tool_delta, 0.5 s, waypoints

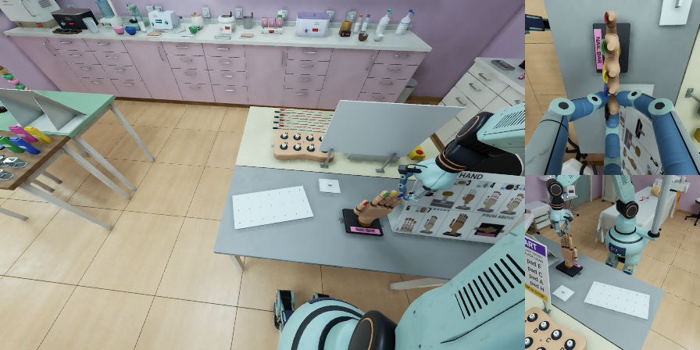R 478 498 290, 0 100 1, 60 0 80, 13, tips 0 -14 146, 13 7 146, -13 7 145. Base. Camera 763, 0 81 59, 100 0 0

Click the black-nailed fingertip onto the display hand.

R500500512500501500488t500509496i489491493m508495496 B500500500
